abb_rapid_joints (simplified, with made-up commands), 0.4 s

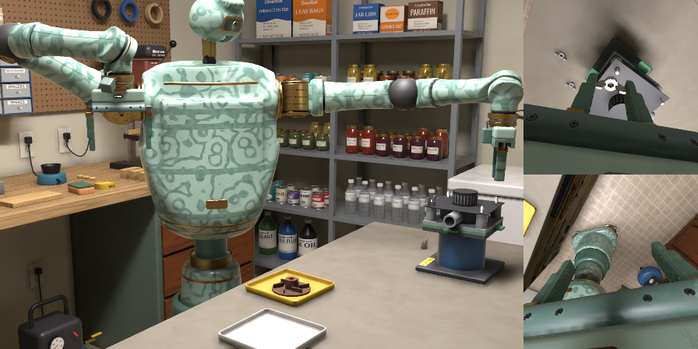R joints 145 54 -123 124 -93 101 -151, 362 -242 332, 0 0 -100, 0 -100 0, 110. L joints 103 73 -94 52 -128 116 4, 425 664 236, -1 -1 -100, 90 -44 0, 39. Torso joints 372. Base. Camera 1687 -214 493, -96 21 -18, 22 98 0
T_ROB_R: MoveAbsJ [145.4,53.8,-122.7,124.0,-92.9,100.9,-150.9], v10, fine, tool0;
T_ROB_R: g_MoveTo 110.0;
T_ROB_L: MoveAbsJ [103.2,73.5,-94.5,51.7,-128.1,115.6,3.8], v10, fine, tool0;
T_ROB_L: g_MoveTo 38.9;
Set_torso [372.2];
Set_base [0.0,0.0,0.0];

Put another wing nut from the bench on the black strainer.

T_ROB_R: MoveAbsJ [145.4,53.9,-122.8,124.0,-92.9,100.9,-151.0], v10, fine, tool0;
T_ROB_L: MoveAbsJ [100.0,71.3,-93.2,50.1,-126.1,112.7,8.1], v60, fine, tool0;
T_ROB_L: g_MoveTo 33.0;
Set_base [0.0,0.1,0.0];
